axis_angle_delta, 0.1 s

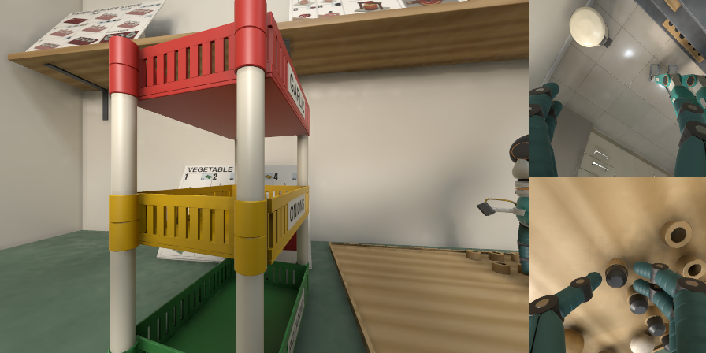R 289 -686 903, -1 -1 -100, 34 -94 0, 36, tips 0 -27 145, 12 26 146, -12 26 146. L 234 522 1116, 0 0 -100, 0 -100 0, 126, tips 0 75 145, 12 -74 147, -12 -74 147. Base. Head -27 0. Camera 187 -41 1088, 89 -45 0, -45 -89 0

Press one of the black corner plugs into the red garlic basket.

right position: 0.0 0.0 0.0; gripper: 2.7; thumb: 0.0 0.3 0.0; index: 0.0 -0.4 0.0; middle: 0.0 -0.4 0.0
base: 0.0 0.0 0.0
